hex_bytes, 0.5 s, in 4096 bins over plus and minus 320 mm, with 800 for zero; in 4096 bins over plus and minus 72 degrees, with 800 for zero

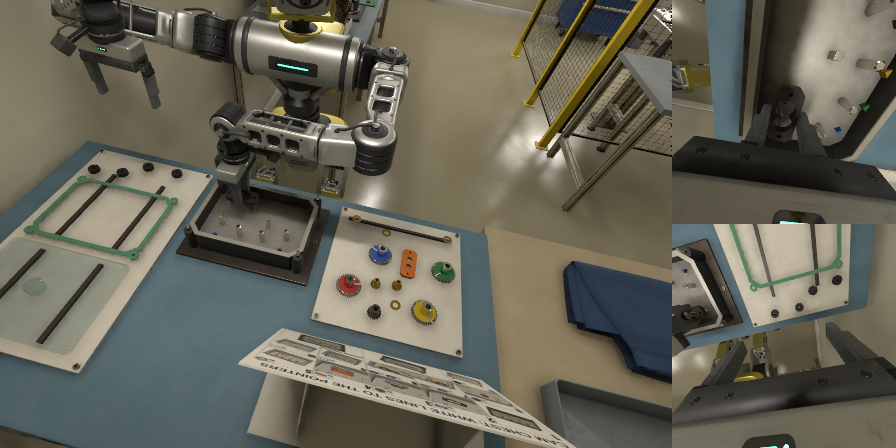R -404 434 672, -5 100 1, -97 -5 22, 110. L -169 623 579, 0 100 0, -22 0 -98, 36. Base. Camera 692, 8 77 63, 99 -11 0

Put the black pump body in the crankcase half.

80080080080080080000080080086F800800800BFD800800800
